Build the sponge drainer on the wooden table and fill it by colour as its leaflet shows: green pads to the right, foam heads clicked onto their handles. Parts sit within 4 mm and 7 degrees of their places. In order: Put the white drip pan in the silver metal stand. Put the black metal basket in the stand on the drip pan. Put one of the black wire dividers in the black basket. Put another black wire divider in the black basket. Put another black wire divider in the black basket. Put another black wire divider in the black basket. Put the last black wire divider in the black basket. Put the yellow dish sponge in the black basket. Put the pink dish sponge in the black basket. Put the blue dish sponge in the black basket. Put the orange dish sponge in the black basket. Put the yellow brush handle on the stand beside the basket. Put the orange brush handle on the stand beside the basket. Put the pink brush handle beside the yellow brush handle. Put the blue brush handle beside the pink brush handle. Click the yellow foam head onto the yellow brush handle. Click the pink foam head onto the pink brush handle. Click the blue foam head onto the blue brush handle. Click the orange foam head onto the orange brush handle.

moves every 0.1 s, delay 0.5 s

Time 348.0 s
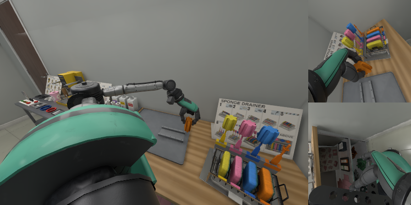C529 R539681185511509599571569486096t515488623i521606624m504606625r487607622l472604602e476591162 L549586352504600500402504518023t515474624i523436625m507436624r490457556l478458551e444541343 E563528

L560471479500489500500
L560472479500489500500
L560472479501488499500
L561471479501488499500
L560471478500489499500e563479474
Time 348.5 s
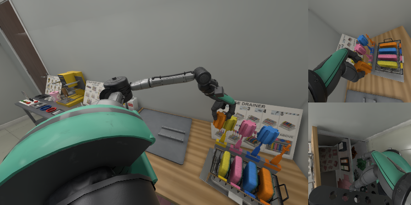C529 R539681185511509599571569486096t515488623i521606624m504606625r487607622l472604602e476591162 L580572341505600500400505498023t515474624i523436625m507436624r490457556l478458551e473537351 E563528

L560472478500489500500e561477466
L561473479501488500500
L553492482501490499500
L538523487501493499500
L521551494501495499500
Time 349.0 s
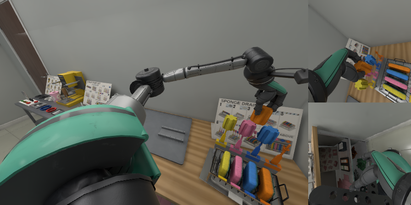C529 R539681185511509599571569486096t515488623i521606624m504606625r487607622l472604602e476591162 L610557330505600501402505479023t515474624i523436625m507436624r490457556l478458551e506529344 E563528

L508561500e503523503
L501555503e497519507
L499542502t502475491i499511496m499511495r499500500
L499526500t501481495i500508498m499508497
L499512499
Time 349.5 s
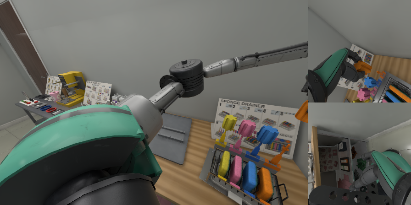C529 R539681185511509599571569486096t515488623i521606624m504606625r487607622l472604602e475591163 L635556321505600502407505464023t515474624i523436625m507436624r490457556l478458551e527528329 E563528

hold
Lt502480494i499509497
L500500501
hold
L500501500
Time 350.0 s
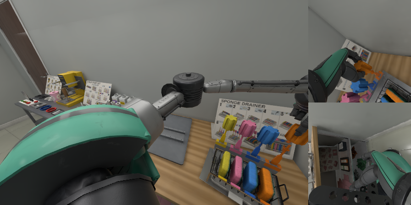C529 R539681185511509599571569486096t515488623i521606624m504606625r487607622l472604602e476591162 L636577321506600503407506463024t514475624i524435625m506436625r490457556l478458551e527535331 E563528

L501505499
L502510500500500501500
L502513500
L501512500
L501512500
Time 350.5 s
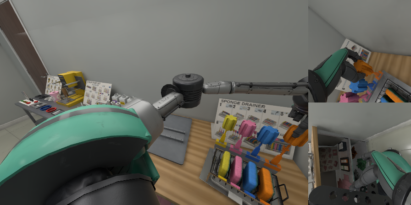C529 R539681185511509599571569486096t515488623i521606624m504606625r487607622l472604602e476591162 L636577321506600503407506463031t514479624i525434625m506433626r490457556l478458551e527535331 E563528

L500512500
L500513501t503473493m500514495
L500515500t504470492i497513496m500515494
L500515501t504466490i497515496m500517493
L500517500t505463488i497517495m500519492
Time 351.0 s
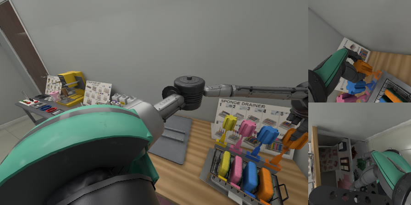C529 R539681185511509599571569486096t515488623i521606624m504606625r487607622l472604602e476591162 L637582321505600502407505463034t514481625i525433626m506431626r490457556l478458551e528537330 E563528

L500514501t504464489
hold
Lm499519493
hold
hold
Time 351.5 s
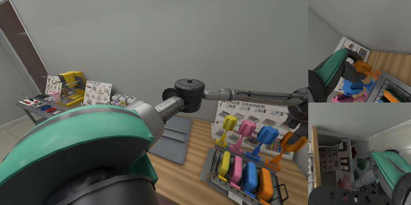C529 R539681185511509599571569486096t515488623i521606624m504606625r487607622l472604602e476591163 L637587321505600503407506463036t515482625i525431626m506430626r490457556l478458551e528540330 E563528

L500506502
L500502502
L500498501
L500495500
L500494500t504465490i496516495m500518493
Lt503471494i497513497m500515495
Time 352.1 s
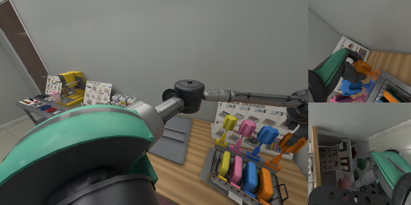C529 R539681185511509599571569486096t515488623i521606624m504606625r487607622l472604602e476591163 L637587321506600503407506463038t515484625i525431626m506430626r490457556l478458551e528540330 E563528

hold
Lt502470493
hold
L500502500500499500500
L500505500500496500500
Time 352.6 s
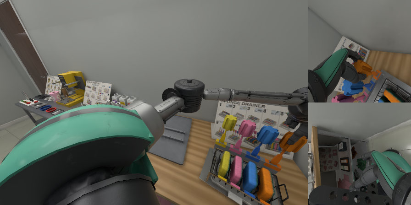C529 R539681185511509599571569486096t515488623i521606624m504606625r487607622l472604602e476591162 L637586321505600503407505463039t516484625i525431626m506430626r490457556l478458551e528539330 E563528

L499506500500496500500
L500504500500497500500
hold
Lt502468492i497515496m500516494
Lt502465490i497516495m500518493
Lt502472494i498513497m500514495
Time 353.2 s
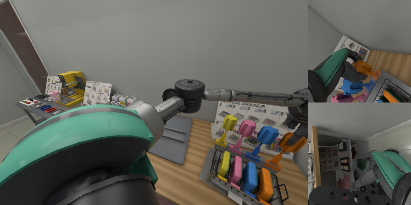C529 R539681185511509599571569486096t515488623i521606624m504606625r487607622l472604602e476591162 L637587321505600503409506459039t516484625i525431626m506430626r490457556l478458551e528539330 E563528

Lt501490499i499504499m500505499
Lt500501500i500499500m500499500
Lt500501500i500498500m500499500
Lt500501500i500498500m500498500
Lt500502500i500498500m500498500
Lt500504500i500494500m500494500r500501501l500501501
Lt500507499i499488499m500490499r500501502
Lt500508499i499487499m500488499r500502506l501502505
Lt500503499m501492499r500501504l501501504
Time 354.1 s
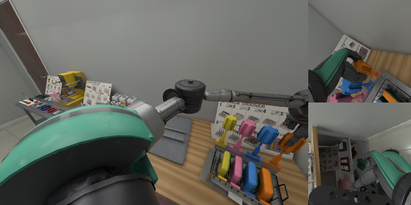C529 R539681185511509599571569486096t515488623i521606624m504606625r487607622l472604602e476591162 L637587321505600503409506458043t516487625i525429626m506428626r490457556l478458551e528540330 E563528

hold
Li500499500r500501503l501501503
L500498500
L499490500r500501503e498492501
L499479498r500500502l500500502
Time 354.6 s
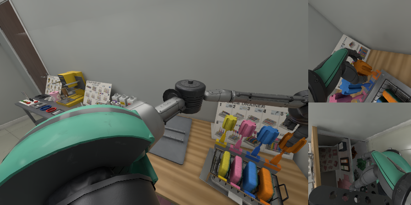C529 R539681185511509599571569486096t515488623i521606624m504606625r487607622l472604602e476591162 L637588321505600503409505458063t515494624i524415625m506416625r490459560l478460554e528540330 E563528

L497467492r500500502
L493461482
L485469464
L478482449t500499500e496485501
L475492443
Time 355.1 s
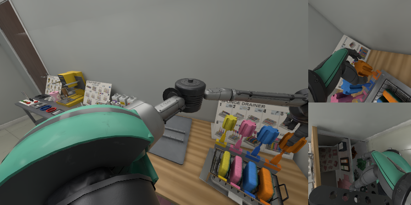C529 R539681185511509599571569486096t515488623i521606624m504606625r487607622l472604602e475591162 L636584321505600503409506458065t515493624i524413625m507414625r490460565l479461558e528537330 E563528

L476493447
L481496457
L487497470
L494499484
hold
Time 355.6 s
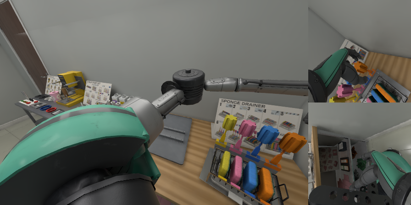C529 R539681185511509599571569486096t515488623i521606624m504606625r487607622l472604602e476591162 L629571302506600503409506458064t515493624i524413625m507414625r490460566l479461559e527530330 E563528

hold
hold
hold
hold
hold
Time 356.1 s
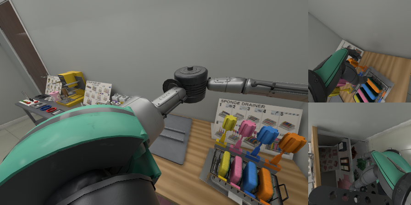C529 R539681185511509599571569486096t515488623i521606624m504606625r487607622l472604602e476591162 L623570289505600503409506458064t515493624i524413625m507414625r490460566l479461559e528529328 E563528

hold
hold
hold
hold
hold
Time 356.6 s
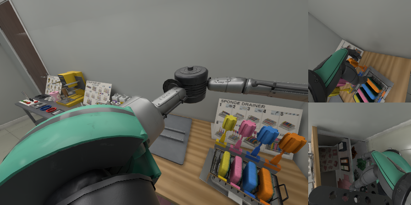C529 R539681185511509599571569486096t515488623i521606624m504606625r487607622l472604602e476591162 L623570289505600503409506458064t515493624i524413625m507414625r490460566l479461559e528529328 E563528

hold
hold
hold
hold
hold
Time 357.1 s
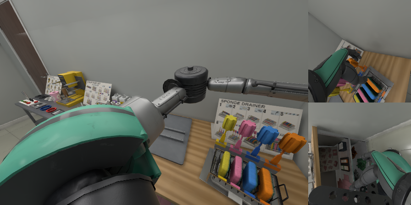C529 R539681185511509599571569486096t515488623i521606624m504606625r487607622l472604602e476591162 L623570289505600503409506458064t515493624i524413625m507414625r490460566l479461559e528529328 E563528

done
